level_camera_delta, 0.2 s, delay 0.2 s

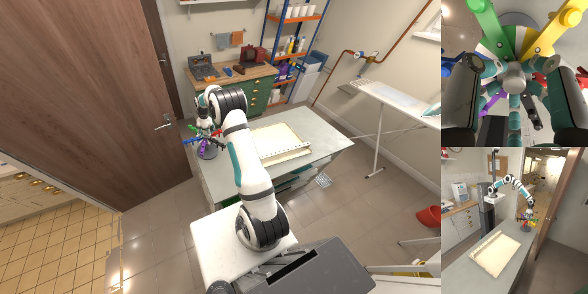R -100 728 707, 0 100 0, 92 0 -39, 43, tips 0 -29 147, 28 -8 146, 17 24 147, -17 24 147, -28 -9 146. Base. Camera 933, 0 78 63, 100 0 0

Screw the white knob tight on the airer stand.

R500499500500403500501t500500500i500500500m500499500r500499500l501500500 B500500500
